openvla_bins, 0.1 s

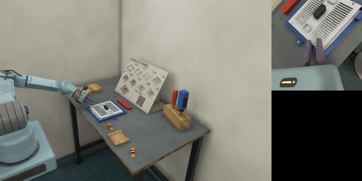R -294 82 1282, 83 52 19, -7 43 -90, 13. Base. Camera 1481, 4 -90 -43

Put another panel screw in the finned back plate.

130 126 125 125 126 138 77 128 128 128
